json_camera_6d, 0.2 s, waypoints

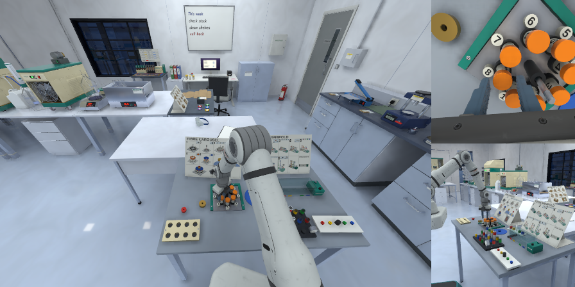R 37 318 869, 0 80 60, 69 -43 58, 37. Base. Camera 857, 0 -80 -60
{"arm": {"position": [0.037, 0.318, 0.869], "rotation": [-0.726, -0.413, 0.551, 0.688, -0.434, 0.581], "gripper": 0.037}, "base": [0.000, 0.000, 0.000]}

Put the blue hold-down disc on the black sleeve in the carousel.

{"arm": {"position": [0.039, 0.279, 0.839], "rotation": [-0.725, -0.413, 0.551, 0.689, -0.434, 0.581], "gripper": 0.037}, "base": [0.000, 0.000, 0.000]}
